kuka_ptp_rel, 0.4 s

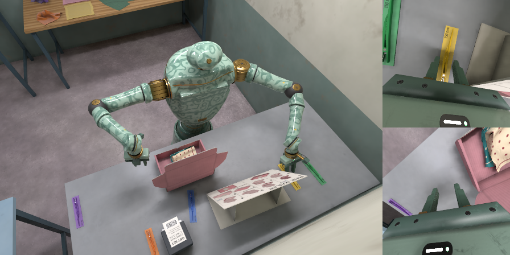R joints 146 85 -128 117 -123 117 -173, 396 -430 983, 0 -1 -100, 25 97 -1, 39. L joints 98 51 -107 84 85 -59 65, 641 352 839, 45 4 -89, 10 -100 0, 32. Torso joints 264. Base. Camera 922 -348 2039, -52 18 -84, 32 95 1

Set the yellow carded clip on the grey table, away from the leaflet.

L: PTP_REL {A1 -2.43, A2 -1.62, A3 0.23, A4 -3.19, A5 -1.01, A6 2.40, A7 -1.39}
L: GRIP(28.9)
